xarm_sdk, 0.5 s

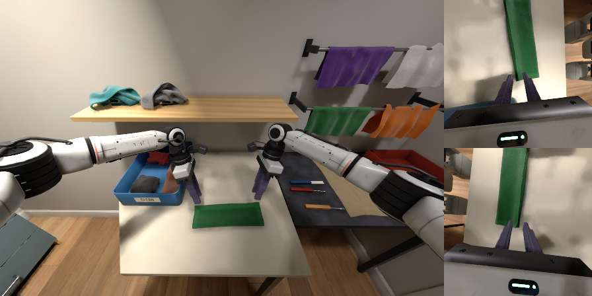R 514 -140 71, -24 21 -95, 97 4 -23, 29. L 498 95 70, -23 -24 -95, -97 -4 24, 29. Base. Head 0 38. Camera 157 0 577, 79 0 -61, 0 -100 0
right.set_servo_cartesian([514.4, -139.8, 70.9, -166.2, -12.4, 89.3])
right.set_gripper_position(192)
left.set_servo_cartesian([497.5, 94.9, 70.1, 165.7, -12.7, -84.2])
left.set_gripper_position(193)
base.move(0.0, 0.0, 0.0)
head.move(-0.1, 37.8)

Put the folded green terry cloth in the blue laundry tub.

right.set_servo_cartesian([497.8, -139.8, 103.7, -177.4, -12.7, 91.7])
left.set_servo_cartesian([481.8, 93.6, 103.7, 177.0, -13.2, -86.7])
